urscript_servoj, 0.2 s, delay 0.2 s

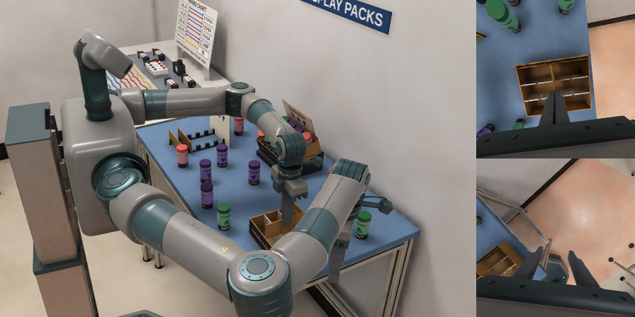R joints 106 70 -97 110 -82 96 -100, 523 -439 198, 0 0 -100, -63 -77 0, 66. L joints 88 0 -89 90 -93 91 -84, 535 -134 103, 0 0 -100, 11 -99 0, 2. Torso joints 681. Base. Camera 24 -1156 1025, 28 80 -53, 94 -33 0
servoj([1.8462, 1.2174, -1.6878, 1.9266, -1.4348, 1.6672, -1.7450]) # right
rq_move(124) # right
servoj([1.5294, -0.0034, -1.5526, 1.5717, -1.6190, 1.5872, -1.4588]) # left
rq_move(252) # left
set_torso([0.681])
set_base([0.000, 0.000, 0.0000])

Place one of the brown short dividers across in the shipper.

servoj([1.4894, -0.0029, -1.5856, 1.5667, -1.6604, 1.5536, -1.4625]) # left
rq_move(255) # left
set_base([0.000, 0.000, -0.0002])
